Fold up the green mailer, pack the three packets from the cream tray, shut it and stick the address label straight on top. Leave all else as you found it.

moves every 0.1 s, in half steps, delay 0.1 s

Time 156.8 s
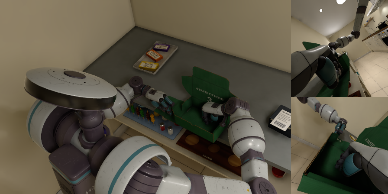C545 R537839526487598513432482571000t518562647i532557653m505566653e564787390 L495834542557571458444571543000t529445600i527444652m508445593e369813507

Rt497489502 L562500472
Ri503508503m499503502 L552500457i499497501
L540502446i499496501e502514479
L525504435
Rm499504503 L514504443i499495501
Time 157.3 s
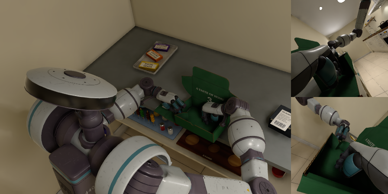C545 R537839526487598513432481571000t518560646i533557653m504566653e564787390 L506834533556571457443571542000t529445600i526441653m508445593e374816504

L506502468i499494502
L500500504i498493502
L494494541i500501500
Rt501507498i500499500m500499500 L483490563
Rt504518494i499492497m501495498 L467488571i501505498
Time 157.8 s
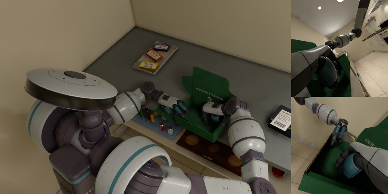C545 R537839526487598514432481571000t516553648i534560654m504567654e564787390 L505833533557571457444571542000t529445600i525437655m508445593e374816505

Rt505523491i498487494m501492496 L452492568
Rt505519493m502493497 L446494566502498499500i500503499
Ri496493496m502493497 L456498563507498496500i500503499
Rt503513495i496493496 L473502561514496493500
Rt503512495i495493496m502492497 L494504555522494486500i500502500e502490512
